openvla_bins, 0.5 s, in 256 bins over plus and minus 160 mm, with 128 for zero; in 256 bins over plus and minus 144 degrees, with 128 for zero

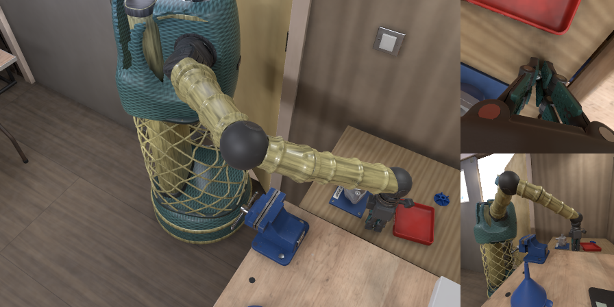R 466 228 1343, 1 64 77, -30 73 -61, 8. Base. Camera 1199, 0 -64 -77

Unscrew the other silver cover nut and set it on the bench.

128 128 129 128 128 128 82 128 128 128
